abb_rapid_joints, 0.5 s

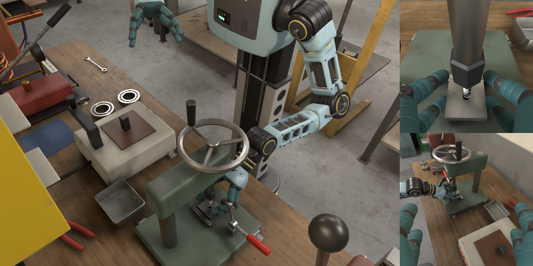R joints 69 54 -50 135 -98 57 -77, 417 -12 1243, 39 77 -51, 90 -43 5, 112, tips 19 -66 131, 19 66 131, -19 66 131, -19 -66 131. L joints -16 27 3 114 -164 41 -77, 520 330 920, 84 0 -55, 0 -100 0, 39, tips 19 27 131, 19 -28 131, -19 -31 132, -19 31 132. Torso joints 784. Camera 838 644 1646, -47 -53 -71, -75 66 0
T_ROB_R: MoveAbsJ [68.6,53.6,-49.5,134.5,-98.3,57.4,-77.0], vmax, fine, tool0;
T_ROB_R: g_MoveTo 111.7;
T_ROB_R: Set_thumb [18.6,-65.8,131.2];
T_ROB_R: Set_index [18.6,65.7,131.2];
T_ROB_R: Set_middle [-18.6,65.7,131.2];
T_ROB_R: Set_ring [-18.6,-65.7,131.2];
T_ROB_L: MoveAbsJ [-16.0,27.0,2.8,114.1,-164.0,40.6,-77.2], vmax, fine, tool0;
T_ROB_L: g_MoveTo 39.3;
T_ROB_L: Set_thumb [18.6,27.4,131.2];
T_ROB_L: Set_index [18.6,-28.1,131.5];
T_ROB_L: Set_middle [-18.6,-31.3,132.0];
T_ROB_L: Set_ring [-18.6,30.7,131.8];
Set_torso [783.9];

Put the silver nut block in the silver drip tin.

T_ROB_R: MoveAbsJ [68.6,53.7,-49.5,134.6,-98.3,57.4,-77.0], vmax, fine, tool0;
T_ROB_L: MoveAbsJ [-24.0,26.8,5.9,123.0,-164.4,44.7,-76.2], vmax, fine, tool0;
T_ROB_L: g_MoveTo 38.2;
T_ROB_L: Set_thumb [18.6,26.9,131.1];
T_ROB_L: Set_index [18.6,-27.8,131.4];
T_ROB_L: Set_middle [-18.6,-17.7,129.8];
T_ROB_L: Set_ring [-18.6,19.0,130.0];
